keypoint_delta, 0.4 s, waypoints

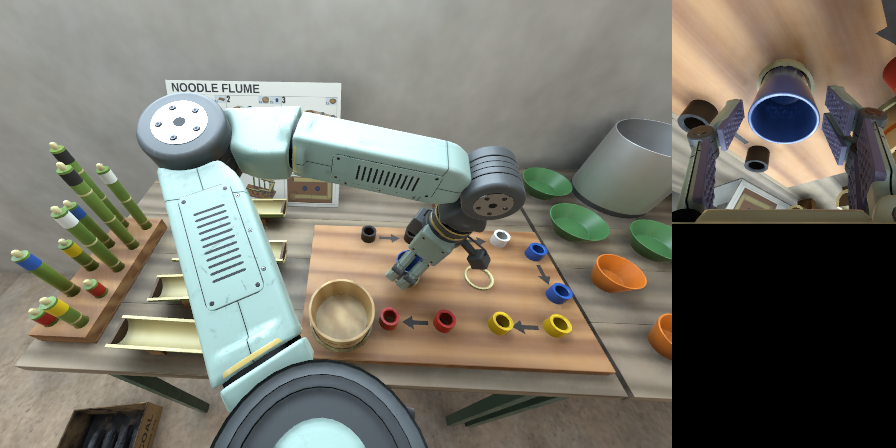R 144 455 304, -19 97 17, -60 2 -80, 73. Base. Head -8 48. Camera 518, 0 74 67, 100 0 0

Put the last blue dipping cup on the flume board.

R500463503497500496502500503 B500500500
